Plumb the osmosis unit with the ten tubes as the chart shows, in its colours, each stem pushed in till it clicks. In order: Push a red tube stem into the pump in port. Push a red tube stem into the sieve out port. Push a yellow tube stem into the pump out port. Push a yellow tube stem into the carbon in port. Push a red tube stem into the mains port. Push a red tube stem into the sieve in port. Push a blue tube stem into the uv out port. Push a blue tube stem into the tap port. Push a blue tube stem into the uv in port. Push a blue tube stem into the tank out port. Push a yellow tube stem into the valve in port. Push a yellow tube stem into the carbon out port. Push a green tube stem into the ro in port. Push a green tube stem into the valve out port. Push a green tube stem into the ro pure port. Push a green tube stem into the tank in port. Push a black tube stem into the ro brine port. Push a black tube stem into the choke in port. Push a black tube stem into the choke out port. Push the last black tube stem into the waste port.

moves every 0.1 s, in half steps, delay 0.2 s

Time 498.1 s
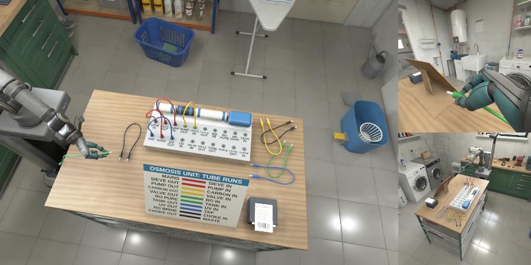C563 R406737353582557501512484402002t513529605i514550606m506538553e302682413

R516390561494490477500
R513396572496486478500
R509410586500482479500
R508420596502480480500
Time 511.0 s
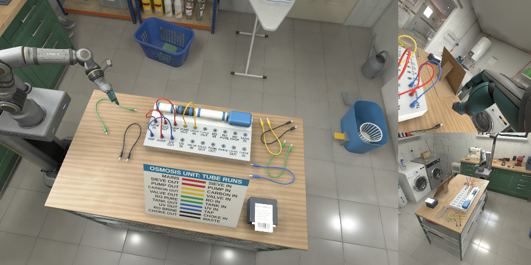C563 R414727407533589469541457420017t513519604i513560605m505536562e310684423

R499476483534532454500
R501476484535532452500
R501478484536532452500
R501478484536532452500
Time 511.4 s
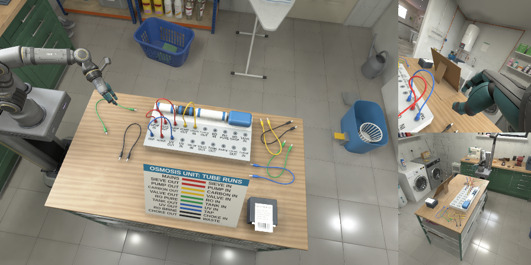C563 R414722405551583478514466407017t513519604i513560605m505536562e308683423

R501478484534532454500
R502480486530530459500
R501484488526526466500
R502488492520520472500
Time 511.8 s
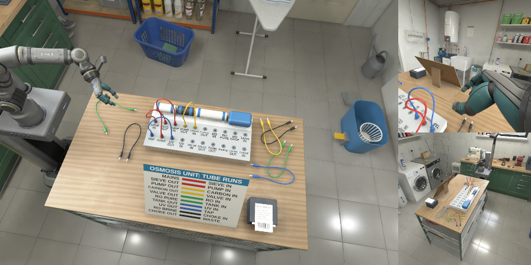C563 R415718402569570482488487402017t513519604i513560605m505536562e307683423

R500490494514514479500
R501494496
hold
hold
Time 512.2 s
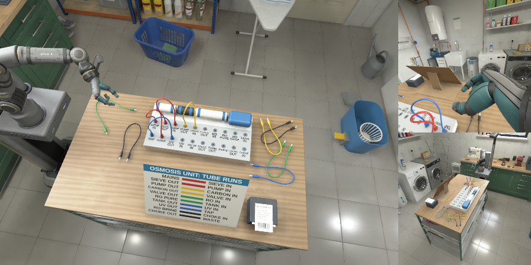C563 R415716401577561482477499403017t513519604i513560605m505536562e307683423

R501500498500500500500
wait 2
B498506500
B494517500
B489531500
B484543500
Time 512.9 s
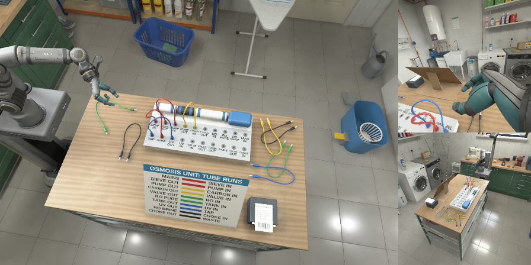C563 R415716402577561482477500403017t513519604i513560605m505536562e306683425

B480552500
B478559500
B477564500
B476566500
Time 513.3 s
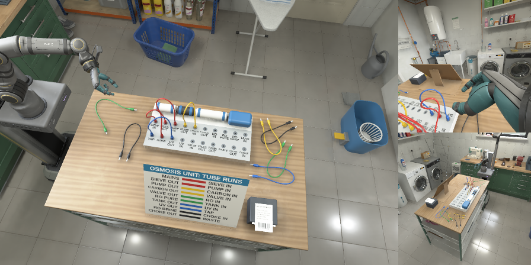C563 R411716420577561482477500403017t513519604i513560605m505536562e302683445

B477564500
B478559500
B481551500
B484542499
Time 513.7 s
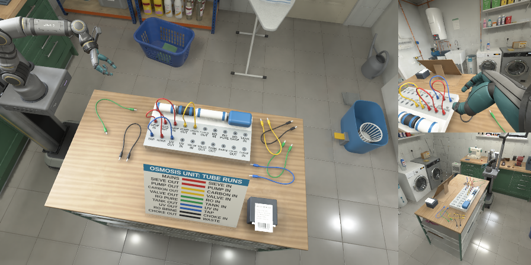C563 R406716448577561482477499403017t513519604i513560605m505536562e297683472

B489530499
B494518500
B498507499
B500504494
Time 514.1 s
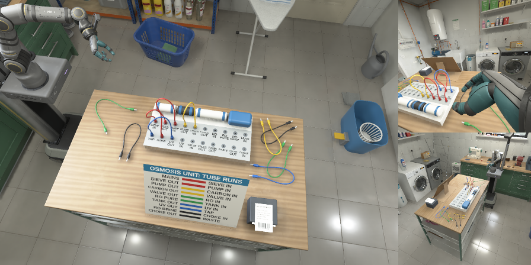C563 R403716464577561481477499403017t513519604i513560605m505536562e294683485

B500508487
B501514479
B501519471
B501524464
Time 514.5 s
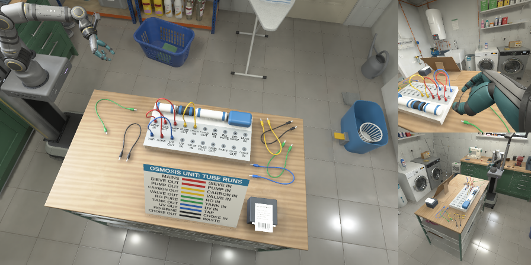C563 R402716462576561480475500403017t513519604i513560605m505536562e295683487

B501529457
B501533451
B502537444
B502541438
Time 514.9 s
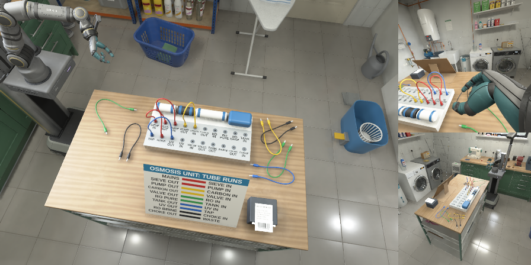C563 R401716457574561472465500406017t513519604i513560605m505536562e297683494

B503545433
B503548428
B504551423
B504554419
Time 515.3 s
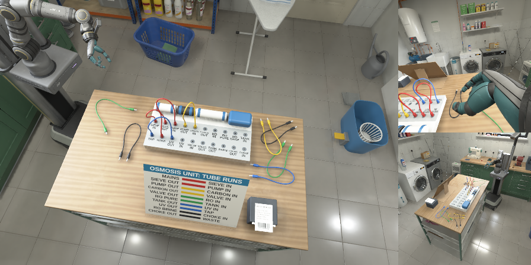C563 R398716449568561460449500414017t513519604i513560605m505536562e302683503

B504556415
B504558412
B505560410
B505561409
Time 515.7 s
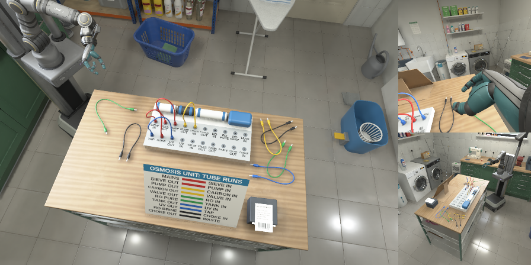C563 R392716439557561445431499427017t513519604i513560605m505536562e310683514

B505561408
B505561407
B506562407
B505561408
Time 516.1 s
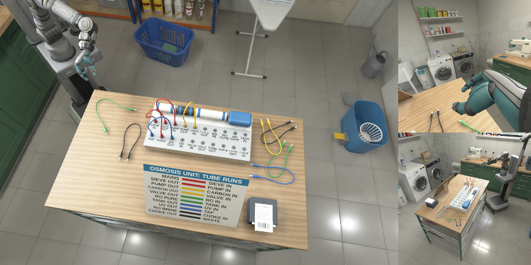C563 R382716430542561433415499447017t513519604i513560605m505536562e322683523

B505560410
B505558412
B505557415
B504555418
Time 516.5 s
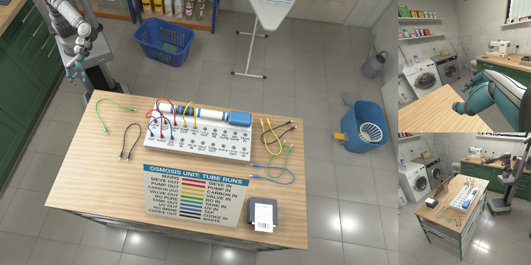C563 R371716424524561424405499470017t513519604i513560605m505536562e336683529

B503552422
B503549426
B503545431
B503542437
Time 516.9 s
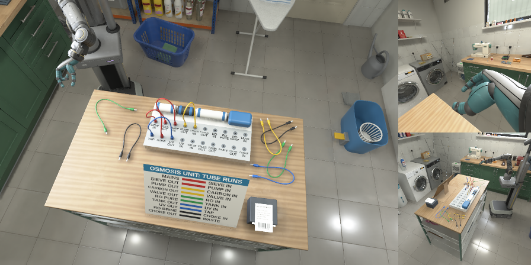C563 R360716421506561421400499492017t513519604i513560605m505536562e349683531

B502538443
B502534449
B501530455
B501525462
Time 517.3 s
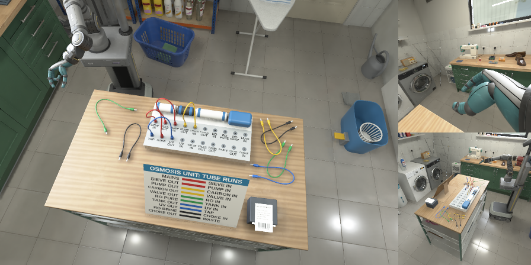C563 R351716420493561421400499509017t513519604i513560605m505536562e358683530

B500520469
B500515477
B500511485
B500506492
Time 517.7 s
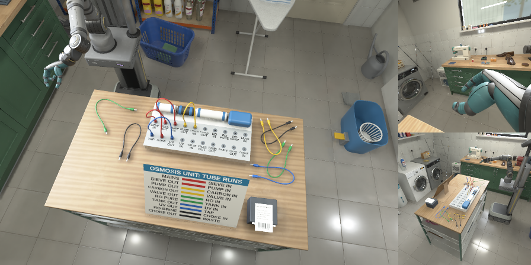C563 R346716420485561422402499519017t513519604i513560605m505536562e363683530

hold
hold
hold
hold
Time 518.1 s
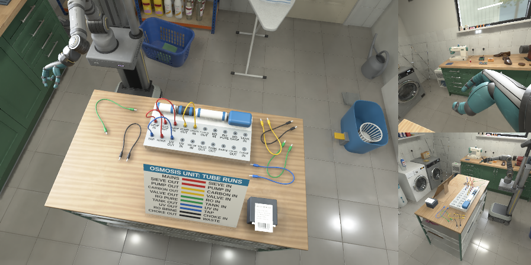C563 R345716420483561423402499521017t513519604i513560605m505536562e364683529

hold
B500501500
B500504500
B500509500
B500514500
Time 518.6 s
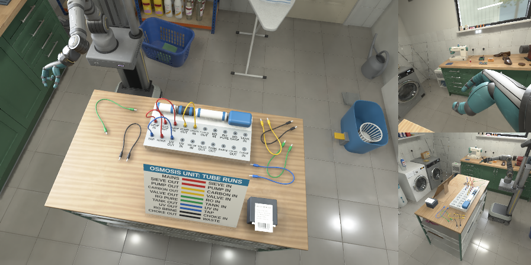C563 R345716420483561423402500521017t513519604i513560605m505536562e365683529

B500518500
B500522500
B500527500
B500531500
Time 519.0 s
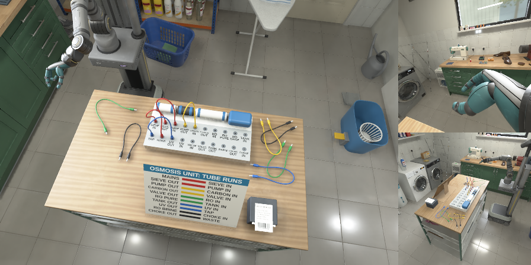C563 R351716420483561423402499521017t513519604i513560605m505536562e371683528

B501535500
B501539500
B500543499
B500547499
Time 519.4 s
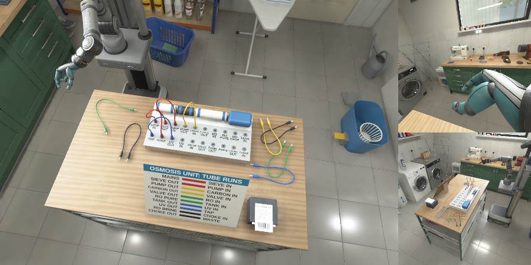C563 R363716418483561423402500521017t513519604i513560605m505536562e385683526

B500551500
B501554500
B501557500
B501560500
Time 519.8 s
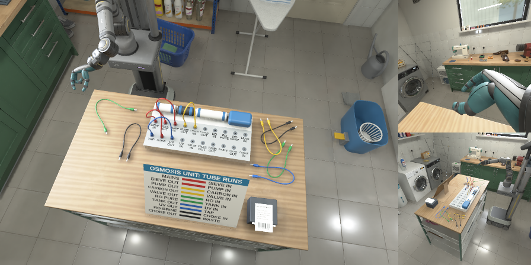C563 R382716415483561423402500521017t513519604i513560605m505536562e404683524

B500564500
B500567500
B500569500
B501571500
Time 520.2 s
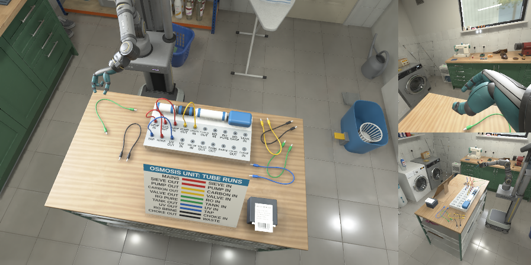C563 R406716412483561423402500521017t513519604i513560605m505536562e429683520

B501574499
B501576499
B500578500
B500579500
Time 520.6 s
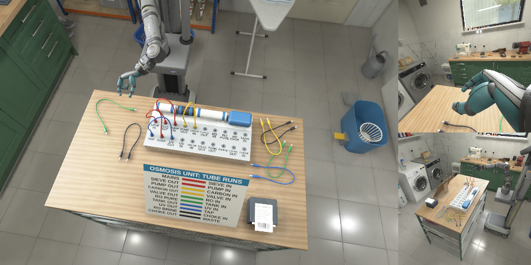C563 R434716407483561423402500521017t513519604i513560605m505536562e457683516

B500580500
B501581500
B501583500
B501583499
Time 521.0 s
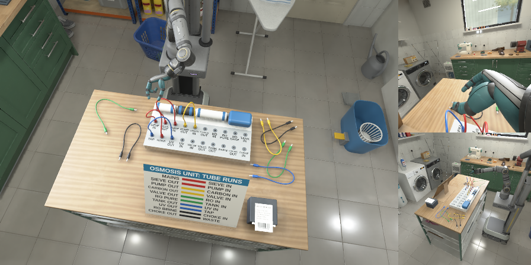C563 R465716403483561423402499521017t513519604i513560605m505536562e489683511

B501583499
B501583500
B500584500
B500583500
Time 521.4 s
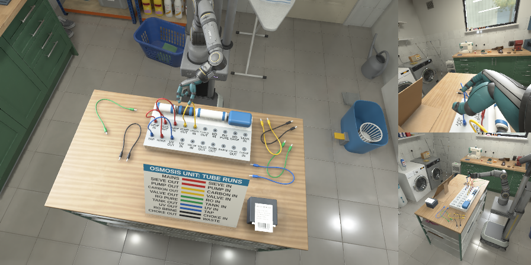C563 R497716398483561423402499521017t513519604i513560605m505536562e521683507

B500583500
B501581500
B501580499
B501579499
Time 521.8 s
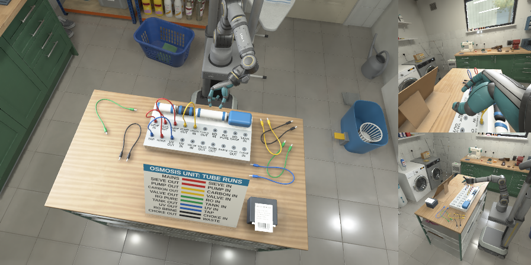C563 R530716394483561423402499521017t513519604i513560605m505536562e554683502

B500578500
B500576500
B501573500
B501571500
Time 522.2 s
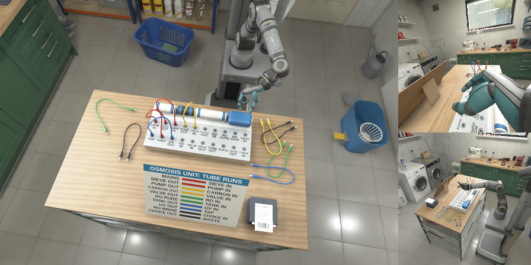C563 R561716389483561423402499521017t513519604i513560605m505536562e585683497

B501569500
B500567499
B500564499
B500560500
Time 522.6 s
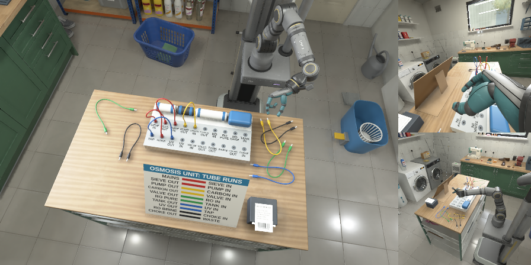C563 R589716385483561423402499522017t513519604i513560605m505536562e612683493

B501557500
B501554500
B500551500
B500546500
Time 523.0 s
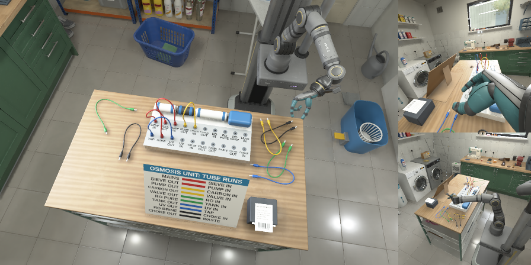C563 R612716381483561423402499522017t513519604i513560605m505536562e635683490

B500542500
B501539500
B500535500
B500531500
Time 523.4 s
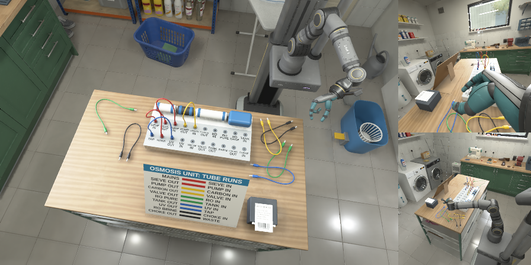C563 R630716379483561423402499522017t513519604i513560605m505536562e652683487

B500526500
B501522500
B500517500
B500513500
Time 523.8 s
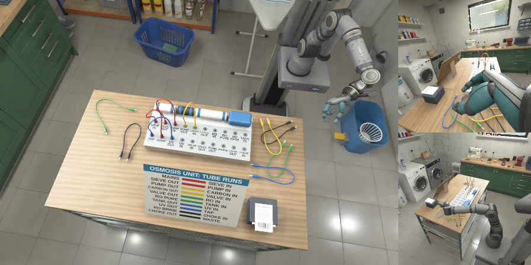C563 R642716377483561423402499522017t513519604i513560605m505536562e663683486

B500509500
hold
B500503497
B500505492
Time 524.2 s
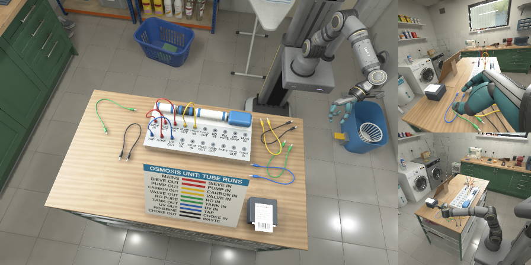C563 R647716376483561423402499522017t513519604i513560605m505536562e667683485

B500510484
B500515477
B501520470
B501525463
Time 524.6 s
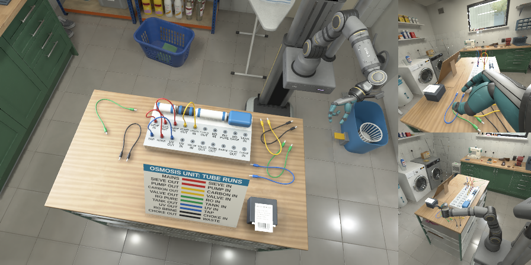C563 R645716376480561423403500524017t513519604i513560605m505536562e669683484

B501529456
B501534449
B502538443
B502542437
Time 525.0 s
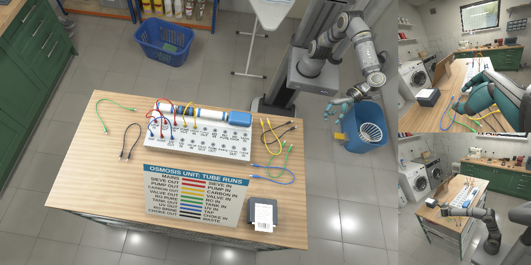C563 R639716378472561426406500535017t513519604i513560605m505536562e675683482

B503545432
B503548427
B504551422
B504554418
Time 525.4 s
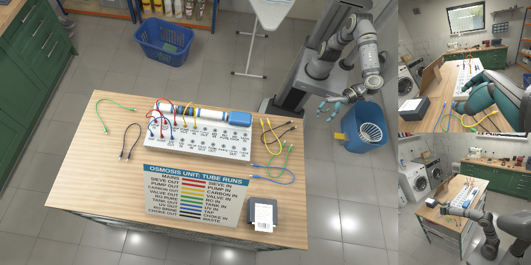C563 R631716381460561432414500551017t513519604i513560605m505536562e685683477

B505556415
B505558413
B505559410
B505560408
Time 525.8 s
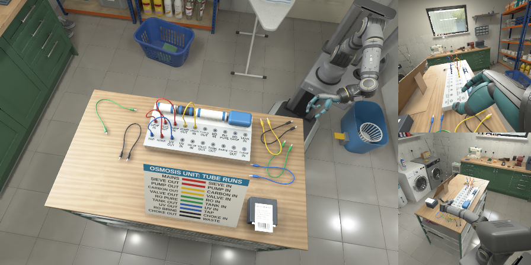C563 R621716387445561443427499569017t513519604i513560605m505536562e695683469

B505561407
B505561407
B505561408
B505560408
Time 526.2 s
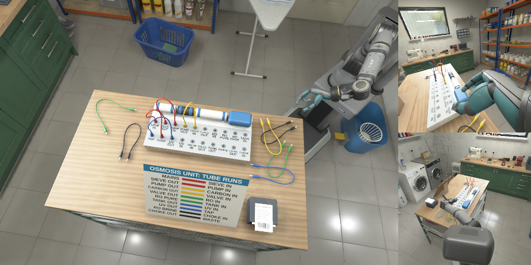C563 R611716397433561458447500585017t513519604i513560605m505536562e704683457

B505560410
B505558412
B504557414
B504554417
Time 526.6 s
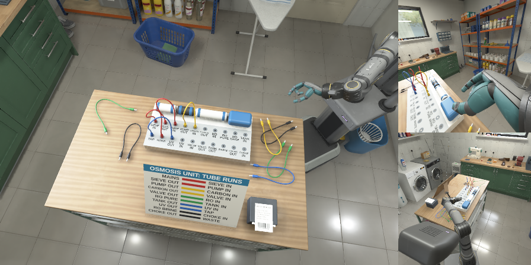C563 R605716408424561476470500595017t513519604i513560605m505536562e710683443

B504552421
B504549426
B503546431
B502542436
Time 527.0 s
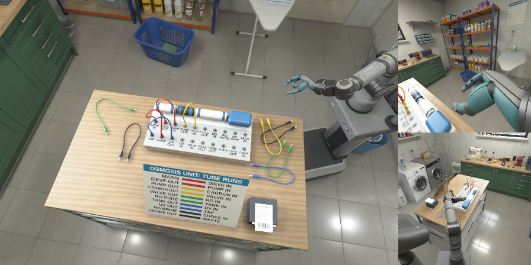C563 R602716420421561494492499600017t513519604i513560605m505536562e712683431

B502538441
B501535447
B501531454
B501526461
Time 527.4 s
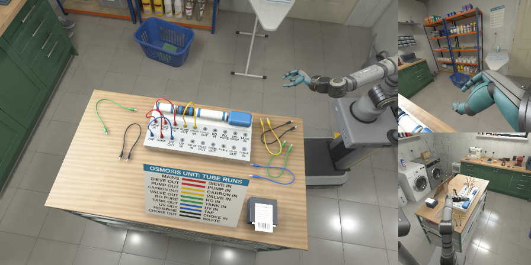C563 R601716429421561508510499600017t513519604i513560605m505536562e712683421

B501521468
B501516475
B500512482
B500507490
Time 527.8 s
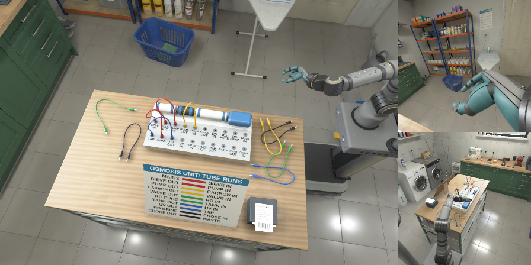C563 R601716434423561516520499598017t513519604i513560605m505536562e711683416

hold
hold
hold
hold
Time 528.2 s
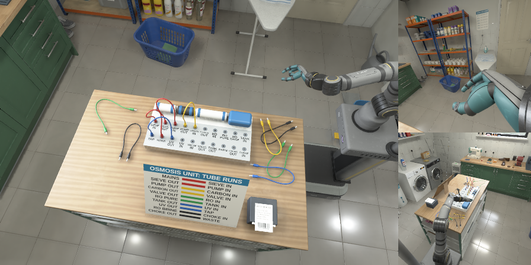C563 R602716435423561518522499597017t513519604i513560605m505536562e710683415

hold
B501505500
B504514500
B508526499
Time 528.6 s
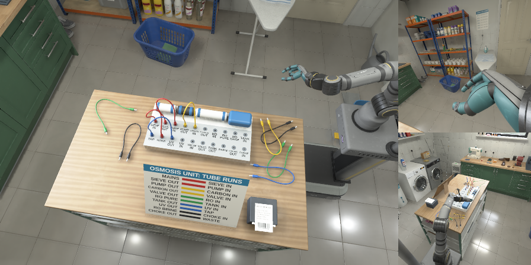C563 R602716436423561518522500597017t513519604i513560605m505536562e710683414

B511537499
B513547499
B516555500
B518561500
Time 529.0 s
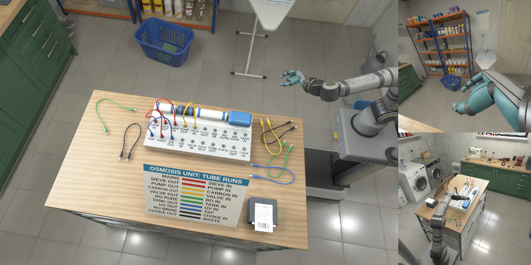C563 R596716423423561518522500597017t513519604i513560605m505536562e705683402

B519566499
B520569499
B520571499
B520569499
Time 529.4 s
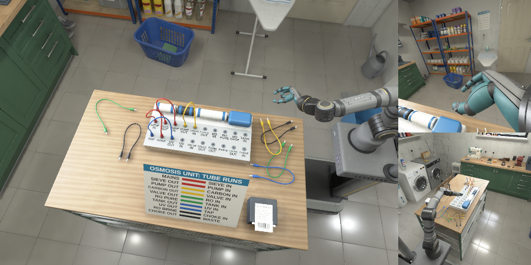C563 R585716399423561518523500597017t513519604i513560605m505536562e693683378

B519565499
B518559500
B515553500
B512544499
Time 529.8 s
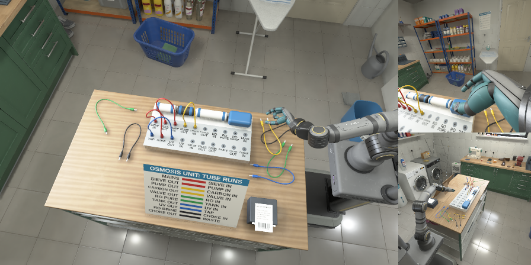C563 R573716375423561518523499597017t513519604i513560605m505536562e682683353

B509533499
B507522500
hold
hold
